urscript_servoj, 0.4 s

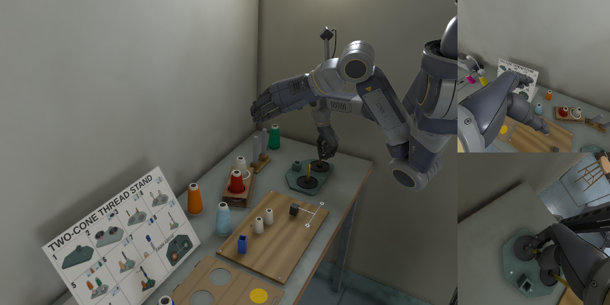R joints 3 30 22 50 -19 -90 147, 478 -338 66, 38 9 -92, -90 -21 -38, 0, tips 3 52 117, 23 47 122, 5 60 126, -10 43 56, -22 42 51. L joints -70 34 55 133 -36 -92 39, 454 119 452, 44 -41 -80, -73 -69 -4, 96, tips 15 12 123, 21 -106 124, 4 -106 125, -13 -107 122, -28 -104 102. Torso joints 782. Base. Camera 78 919 865, 47 -71 -53, -84 -54 -2
servoj([0.0558, 0.5299, 0.3808, 0.8733, -0.3318, -1.5794, 2.5724]) # right
rq_move(255) # right
set_thumb([0.003, 0.052, 0.117]) # right
set_index([0.023, 0.047, 0.122]) # right
set_middle([0.005, 0.060, 0.126]) # right
set_ring([-0.010, 0.043, 0.056]) # right
set_little([-0.022, 0.042, 0.051]) # right
servoj([-1.2223, 0.5943, 0.9544, 2.3263, -0.6349, -1.6110, 0.6844]) # left
rq_move(0) # left
set_thumb([0.015, 0.012, 0.123]) # left
set_index([0.021, -0.106, 0.124]) # left
set_middle([0.004, -0.106, 0.125]) # left
set_ring([-0.013, -0.107, 0.122]) # left
set_little([-0.028, -0.104, 0.102]) # left
set_torso([0.782])
set_base([0.000, 0.000, 0.0000])

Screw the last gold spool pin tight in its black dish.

servoj([0.0409, 0.5589, 0.4789, 0.8508, -0.3077, -1.6162, 2.9084]) # right
set_thumb([0.017, 0.056, 0.116]) # right
set_index([0.021, 0.046, 0.122]) # right
set_middle([0.006, 0.045, 0.120]) # right
set_ring([-0.011, 0.043, 0.055]) # right
set_little([-0.021, 0.041, 0.052]) # right
servoj([-1.2255, 0.5910, 0.9557, 2.3339, -0.6340, -1.6145, 0.6842]) # left
set_base([0.000, 0.000, -0.0002])
